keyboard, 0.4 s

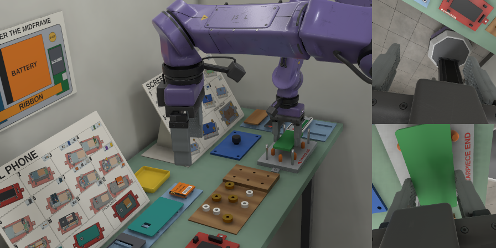R 267 740 1396, 0 100 0, 86 0 -51, 57. L -24 409 778, 0 100 0, 21 0 98, 94. Base. Camera 803, -3 43 90, 100 7 0

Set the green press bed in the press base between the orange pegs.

R> f2 x4
